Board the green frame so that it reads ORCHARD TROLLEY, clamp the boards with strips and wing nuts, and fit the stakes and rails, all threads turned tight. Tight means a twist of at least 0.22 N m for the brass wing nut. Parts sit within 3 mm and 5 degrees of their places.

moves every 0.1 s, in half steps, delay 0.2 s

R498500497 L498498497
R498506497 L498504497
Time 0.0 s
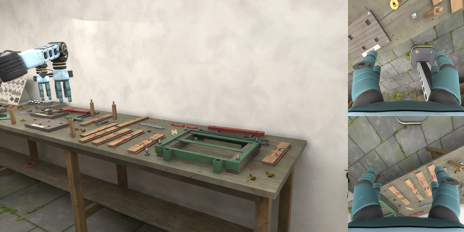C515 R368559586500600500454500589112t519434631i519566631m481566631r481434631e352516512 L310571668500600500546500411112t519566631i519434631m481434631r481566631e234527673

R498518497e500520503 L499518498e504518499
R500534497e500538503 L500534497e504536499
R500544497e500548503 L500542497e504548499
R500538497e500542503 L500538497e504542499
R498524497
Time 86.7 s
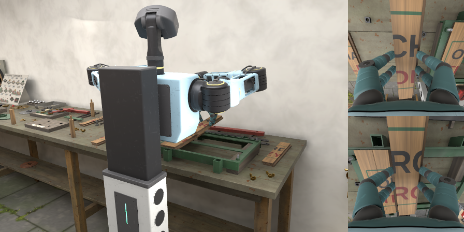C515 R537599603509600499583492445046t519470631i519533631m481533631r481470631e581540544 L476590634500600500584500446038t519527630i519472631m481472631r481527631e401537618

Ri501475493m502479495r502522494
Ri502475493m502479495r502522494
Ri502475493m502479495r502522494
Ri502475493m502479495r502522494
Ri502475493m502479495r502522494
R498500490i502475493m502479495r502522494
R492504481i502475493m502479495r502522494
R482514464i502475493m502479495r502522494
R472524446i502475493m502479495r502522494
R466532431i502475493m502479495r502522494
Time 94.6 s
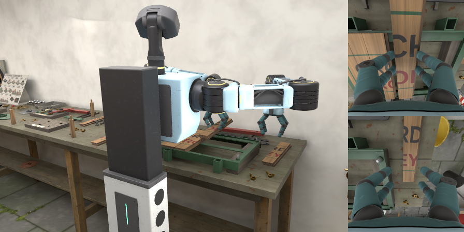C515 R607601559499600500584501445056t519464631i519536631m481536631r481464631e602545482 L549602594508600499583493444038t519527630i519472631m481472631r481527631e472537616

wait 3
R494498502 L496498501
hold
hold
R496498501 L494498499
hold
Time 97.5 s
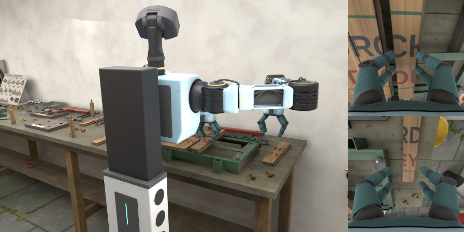C515 R606601559499600500584500445056t519464631i519536631m481536631r481464631e602545483 L537613576509600498583492445038t519527630i519472631m481472631r481527631e469540618

R497498500 L495508496497500502500
L496508498495500503500
hold
L496502498t500490497i500515496m500515496r500484495
Lt500497499i500505499m500505499r500495499
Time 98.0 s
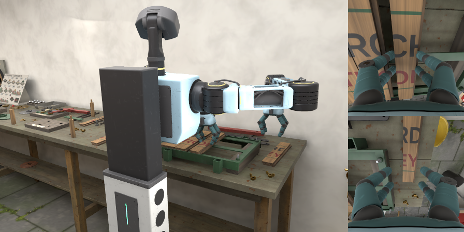C515 R606601559499600500584500445056t519464631i519536631m481536631r481464631e602545483 L537615576508600495583491445038t519527630i519472631m481472631r481527631e470541618

Lt500501500i500499500m500499500r500501500
Lt500503500i500497500m500497500r500503500
L497500500t500503500i500497500m500497500r500503500
hold
hold
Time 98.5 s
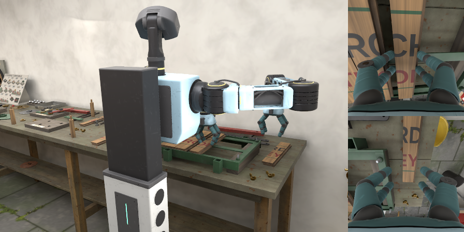C515 R606601559499600500584500445056t519464631i519536631m481536631r481464631e602545483 L536615576507600495583491445044t519530630i519470631m481469631r481529631e469541618

Lr500501500
Lr500501500
L497498500501500502500
L497498500503500505500
L500494500510500515500
L502488499517500525500
L503484498522500531500
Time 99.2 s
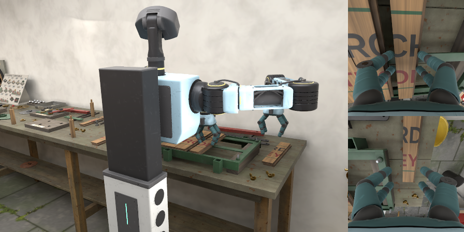C515 R606601559499600500584500445056t519464631i519536631m481536631r481464631e602545483 L536615576504600497584495445046t519531630i519469631m481469631r481531630e471541617

L500484497522500531500
L491490501516500523500
L483494507t500501500r500501500
L475496513t500501500
L472498515t500501501
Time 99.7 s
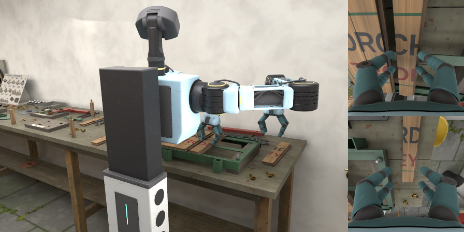C515 R607601559499600500584500445056t519464631i519536631m481536631r481464631e602545483 L536613576486599509582517446047t519531630i519469631m481469631r481532630e480538610

L473498514
L479500512r500499500
L486500508r500499501
Lr500498501
hold
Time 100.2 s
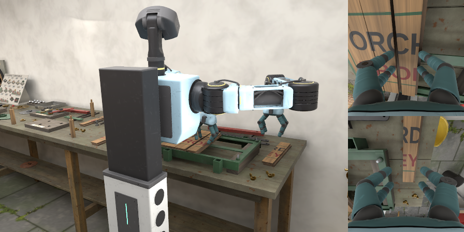C515 R606601559499600500584500445056t519464631i519536631m481536631r481464631e602545483 L532613579486598510582517446048t519533631i519469631m481469631r481533631e477537613

hold
hold
hold
R490498502 L499488498
R477496506502500499500 L500476497r500500499
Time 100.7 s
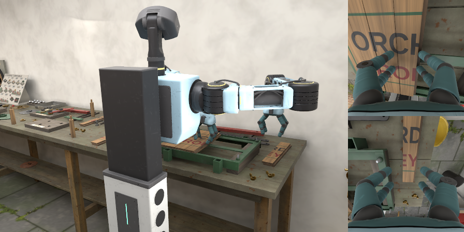C515 R606601559499600500584500445056t519464631i519536631m481536631r481464631e602545483 L531613579485598510582518446048t519532631i519469631m481469631r481532631e476537613

R456494514 L500458497501500502500
R435494522500500497500 L496444501m500499500r500501500
R411492531500500497500e504492541 L474440523500500500500i500499500
R393490536500500497500e504486554 L451446549498500497500
R381490542502500496500 L425466575497500495500
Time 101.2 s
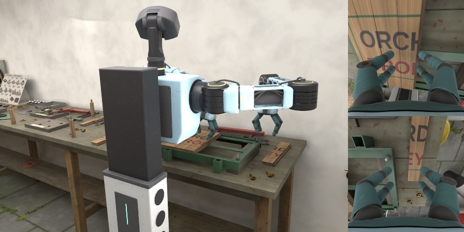C515 R597600563501600500584499445056t519464631i519536631m481536631r481464631e603545486 L531604580485598510582518446048t519532631i519469631m481468631r481532631e475533613

R375490544 L410484590495500493500
R373490543502500496500 L401494596495500493500
R375490541500500497500 L401498599495500493500
R375490541500500497500 L400500597495500493500
R375490541500500497500e472486610 L398502599495500496500
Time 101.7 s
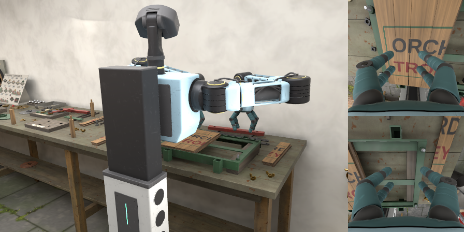C515 R569598573504600501583497445056t519464631i519536631m481536631r481464631e602542502 L512600600491599506583511446048t519532631i519468631m481468631r481533631e450531624

R373490543502500496500e465484610 L399502600497500495500
R375490541502500496500e457484609 L399502600497500495500
R376490543e447486608 L399500600495500493500
R378490542500500497500 L401500599495500493500
R386490539500500497500 L406500593497500495500
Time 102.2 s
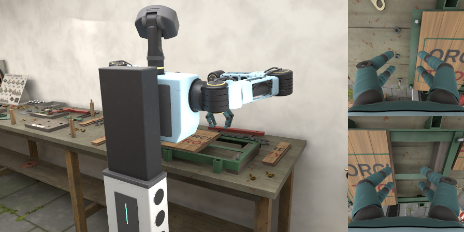C515 R546596582507600501583495445056t519464631i519536631m481536631r481464631e595539526 L493600619495600503583506445048t519532631i519468631m481468631r481533631e421535625

R397492534 L415502584498500497500
R416494527502500499500 L427502571498500497500
R433494520 L441500556
R453496513502500499500 L460498540500500497500
R469496507 L476498524
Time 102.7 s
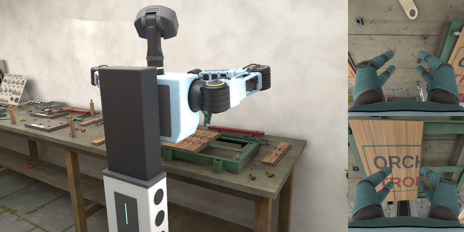C515 R525595589509600501583493445056t519464631i519536631m481536631r481464631e582538543 L476601637499600500584501445048t519532631i519468631m481468631r481533631e403540619

L486498512
R493498500
hold
hold
hold
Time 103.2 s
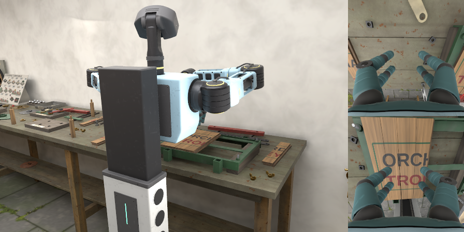C515 R521594591510600502583493445056t519464631i519536631m481536631r481464631e578537546 L473601640500600500584500445048t519532631i519468631m481468631r481533631e400540617

hold
R502500496
R504500495 L504498495
hold
R504500495
L502500496
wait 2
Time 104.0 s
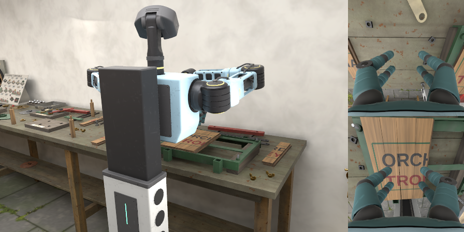C515 R521594590510600502583493445056t519464631i519536631m481536631r481464631e579537545 L473601640500600500584500445048t519532631i519468631m481468631r481533631e400540617

hold
B500501500
B500506500
B500512500
B500520500
B500526500
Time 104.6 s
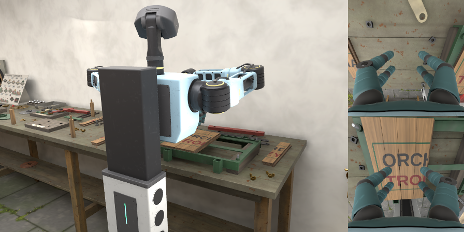C515 R520594591509600502583493445056t519464631i519536631m481536631r481464631e577537547 L472601641499600500583501445048t519532631i519468631m481468631r481533631e398540619

B500533500
B500539500
B500545500
B500549500
B499553500
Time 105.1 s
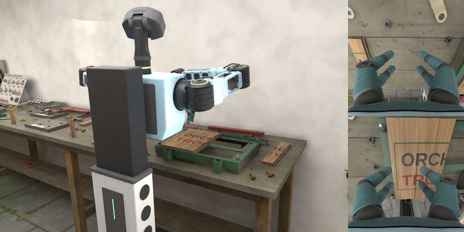C515 R504594601510600502583493445056t519464631i519536631m481536631r481464631e561537557 L456601651500600500584501445048t519532631i519468631m481468631r481533631e383540629

B499557499
B500561499
L499498498 B500563500
B500565500
B500565500
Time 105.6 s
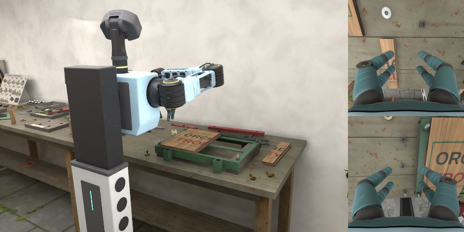C515 R478594618510600502583493445056t519464631i519536631m481536631r481464631e536537573 L430601668500600500583500445048t519532631i519468631m481468631r481533631e357540646

B500566500
B499565500
B499564499
B500561500
B500558500
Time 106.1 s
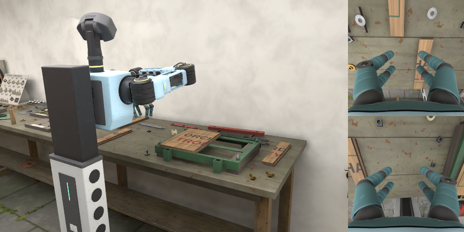C515 R446594639510600502583493445056t519464631i519536631m481536631r481464631e506537592 L398601689500600500583500445048t519532631i519468631m481468631r481533631e328540665

B500555500
B500551499
B500546500
B500540500
B500535500
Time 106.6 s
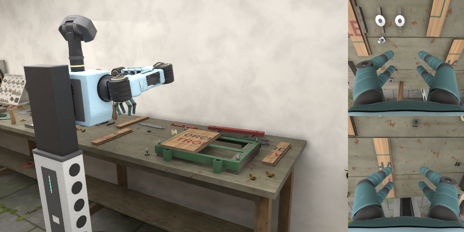C515 R425594653510600501583493445056t519464631i519536631m481536631r481464631e483537608 L377601703500600500583500445048t519532631i519468631m481468631r481533631e305540680

B500529500
B500522500
B500515500
B500508500
hold
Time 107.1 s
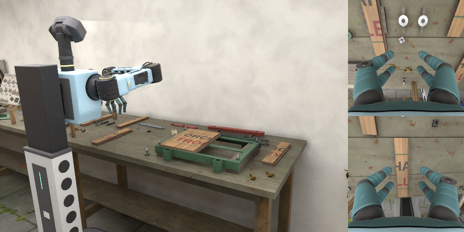C515 R413594661510599501583493445056t519464631i519536631m481536631r481464631e471537615 L365601711500600500583500445048t519532631i519468631m481468631r481533631e293540688

hold
hold
hold
hold
hold
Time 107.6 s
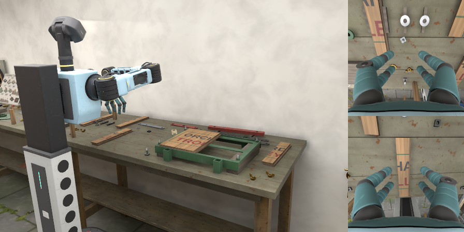C515 R413594661510600502583493445056t519464631i519536631m481536631r481464631e470537616 L365601711500600500583500445048t519532631i519468631m481468631r481533631e292540688

hold
hold
hold
hold
hold
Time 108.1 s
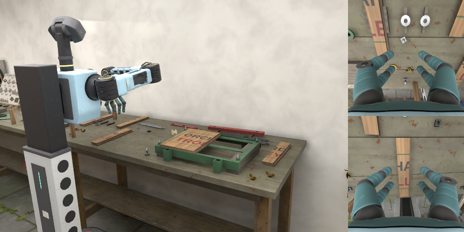C515 R413594661510600502583493445056t519464631i519536631m481536631r481464631e470537616 L365601711500600500583500445048t519532631i519468631m481468631r481533631e292540688

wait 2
R498508494
R495522489498500501500
R489544481
R483566473497500502500
R477586464495502503500
R474598460493502505500
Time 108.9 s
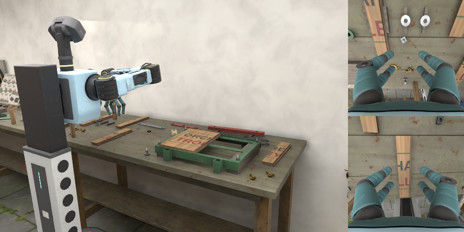C515 R412601659509600501583493445056t519464631i519536631m481536631r481464631e470540616 L365601711500600500583500445048t519532631i519468631m481468631r481533631e292540688

R475594461495502506500
R479582466
R486564476498500504500
R490552482
R496542491
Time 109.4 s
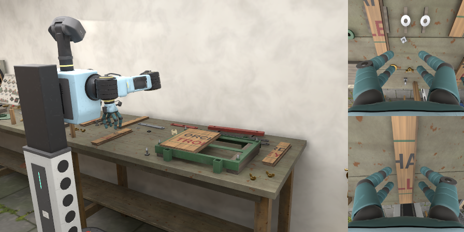C515 R407618652506600497582493444056t519464631i519536631m481536631r481464631e469550618 L365601711500600500583500445048t519532631i519468631m481468631r481533631e292540688

R498538494
R499532496
R500524497
R500514497
hold
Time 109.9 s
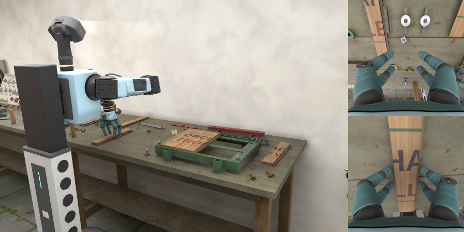C515 R406627651506600496583493444056t519464631i519536631m481536631r481464631e468554618 L365601711500600500583500445048t519532631i519468631m481468631r481533631e292540688

R500502497
Rt500505500r500506500
Rr500510500
Rt500505500r500505500
Rt500505500r500505500
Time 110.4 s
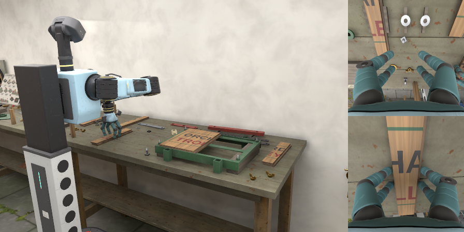C515 R406628651506600496583493444053t519468631i519537631m481536631r481468631e468554618 L365601711500600500583500445048t519532631i519468631m481468631r481533631e292540688

Rt500505499i500491499m500491499r500507499
Ri500489499m500489499r500509499
Rt500505499i500489498m500489498r500509498
Rt500506499i500490499m500490499r500510498
Rt500508499i500491499m500491499r500512498
Rt500509499i500490499m500490499r500513498
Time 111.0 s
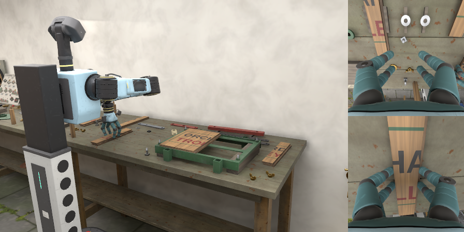C515 R406628651506600496583493444045t519471631i519532631m481532631r481470631e468554618 L365601711500600500583500445048t519532631i519468631m481468631r481533631e292540688

Rt500509498i500488498m500488498r500515497
Rt500510498i500486498m500486498r500515496
Ri500485497m500485497r500517496
Rt500511498i500483497m500483497r500518496
Rt500512497i500482496m500482496r500519495
R502498496t500513497i500481496m500481496r500520494 L497498502
R502490496t500514496i500480495m500480495r500522493 L490496507502500499500
R502478496i500478495m500478495r500523493 L478492521504500495500
R500466497 L459488536509500491500
R502448499 L440484554511500488500
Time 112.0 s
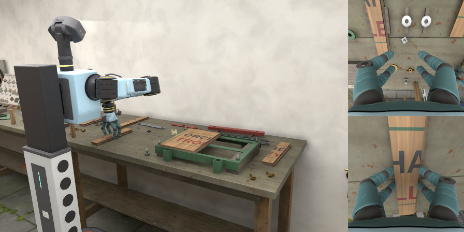C515 R406627651506600496583493444044t519472630i519532631m481532631r481472631e468554618 L364600713501600501583500445048t519532631i519468631m481468631r481533631e291541688

R504428499t500514496i500477494m500477494r500523493 L423480571513500484500
R527416496 L417478580513500484500
R561416493501500502500 L419480579514498485500
R597428488502500503500 L427482571514498485500
R620442486503500505500 L440484557512498489500
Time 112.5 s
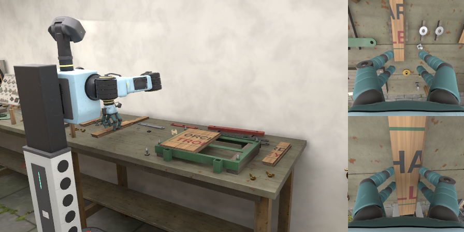C515 R410613651505600497583494444044t519472630i519532631m481532631r481472631e473547615 L349597727512599509583495445048t519532631i519468631m481468631r481533631e280544679

R627454486503500505500 L454488542509500491500
R623462487503500505500 L468490527507500495500
R608468487501500504500 L480494517505500497500
R590474488501500504500
R569480491
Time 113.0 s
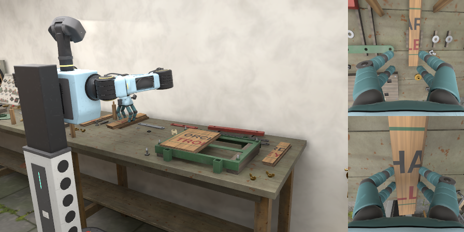C515 R434603649501600499583499444044t519472630i519532631m481532631r481472631e487543595 L340594737518597514583493445048t519532631i519468631m481468631r481533631e276545675

R549486493
R530490494502500499500
R515494497
hold
hold
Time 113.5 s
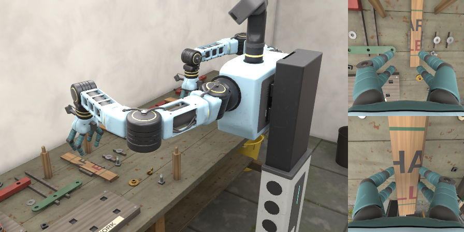C524 R520653623500600500560500580044t519472630i519532631m481532631r481472631e584596666 L424648524486597519560493580048t519532631i519468631m481468631r481533631e483599456

hold
B501499500
B508495500
B521488499
B533480498
B541475497
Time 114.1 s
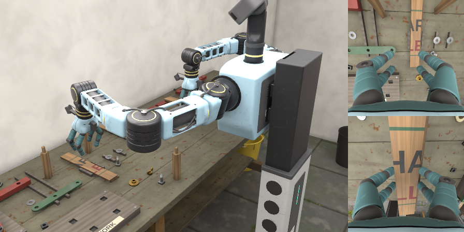C524 R519652626500600501561500580044t519472630i519532631m481532631r481472631e582596670 L423647526486597520560492580048t519532631i519468631m481468631r481533631e481599460

B541475497
B534480498
R505494491500500500500 B521488499
hold
hold
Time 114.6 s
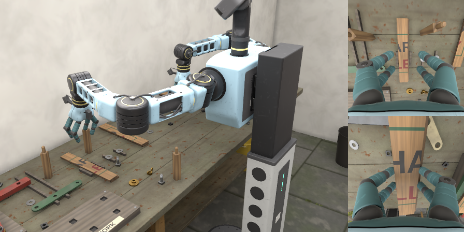C524 R511654649500600499561500579044t519472630i519532631m481532631r481472631e575596690 L414648550486597518561493579048t519532631i519468631m481468631r481533631e473599481

hold
hold
hold
hold
hold
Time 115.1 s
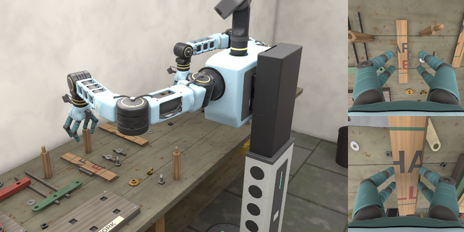C524 R511653647500600500561500579044t519472630i519532631m481532631r481472631e575596690 L414648549486597519561493579048t519532631i519468631m481468631r481533631e473599481

hold
hold
hold
hold
hold
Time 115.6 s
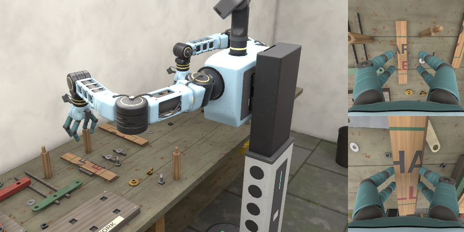C524 R511653647500600500561500579044t519472630i519532631m481532631r481472631e575596690 L414648548486597519561493579048t519532631i519468631m481468631r481533631e473599481

hold
hold
hold
hold
L500508500499500498500t500499500r500499500
L497520502496500495500
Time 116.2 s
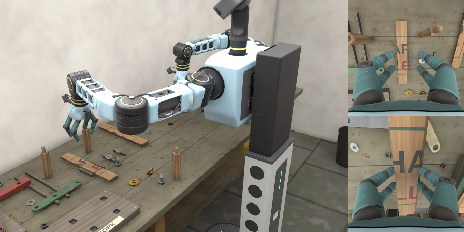C524 R511653648500600500561500579044t519472630i519532631m481532631r481472631e575596690 L414648549486597519561493579048t519532631i519468631m481468631r481533631e473599481

L491544505493500491500
L485566507490500487500
L479588509486500483500
L477600510485500481500
L479594509486500483500
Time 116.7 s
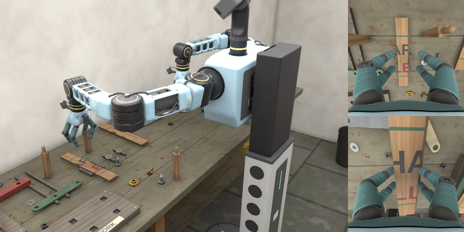C524 R511653648500600500561500579044t519472630i519532631m481532631r481472631e575596690 L411660550495599513560492580048t519532631i519468631m481468631r481532631e468598486

L483582508489500486500
L488562504491500492500
L494548502
L498540501497500500500
L503536500
